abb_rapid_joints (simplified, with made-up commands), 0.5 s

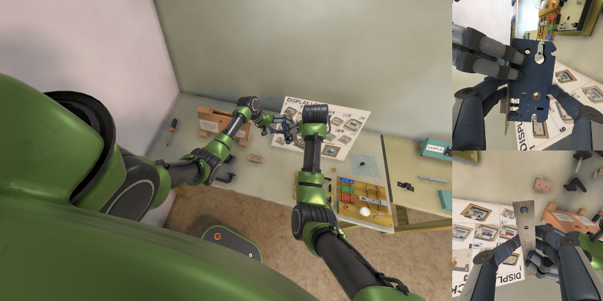R joints -19 25 84 -22 -85 -98, 665 -21 270, 18 39 -90, -54 80 24, 8, tips 0 -12 144, 12 13 146, -12 13 146. L joints -3 26 66 32 -78 -74, 688 12 252, 31 -91 -26, -4 27 -96, 63, tips 0 44 145, 12 -36 146, -12 -36 146. Torso joints 791. Base. Camera 94 30 978, 42 22 -88, 46 -89 0
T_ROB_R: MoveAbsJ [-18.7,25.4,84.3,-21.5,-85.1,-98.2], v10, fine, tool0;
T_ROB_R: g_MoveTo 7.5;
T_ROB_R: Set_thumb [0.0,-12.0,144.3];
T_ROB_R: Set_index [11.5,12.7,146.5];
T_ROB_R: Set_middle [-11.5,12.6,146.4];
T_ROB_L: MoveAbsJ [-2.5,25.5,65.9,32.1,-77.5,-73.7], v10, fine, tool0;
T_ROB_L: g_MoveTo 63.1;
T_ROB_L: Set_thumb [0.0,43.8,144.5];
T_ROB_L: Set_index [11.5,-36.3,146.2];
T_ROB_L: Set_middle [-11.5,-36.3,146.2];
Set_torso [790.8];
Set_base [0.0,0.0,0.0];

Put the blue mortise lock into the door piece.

T_ROB_R: MoveAbsJ [-18.7,25.4,84.5,-21.7,-85.2,-98.2], v10, fine, tool0;
T_ROB_R: g_MoveTo 0.0;
T_ROB_R: Set_thumb [0.0,16.7,127.2];
T_ROB_R: Set_index [11.5,-11.3,134.6];
T_ROB_R: Set_middle [-11.5,-11.3,134.5];
T_ROB_L: MoveAbsJ [-2.5,25.5,66.1,32.0,-77.7,-73.6], v10, fine, tool0;
T_ROB_L: g_MoveTo 84.5;
T_ROB_L: Set_thumb [0.0,55.1,144.6];
T_ROB_L: Set_index [11.5,-49.6,146.3];
T_ROB_L: Set_middle [-11.5,-49.6,146.3];
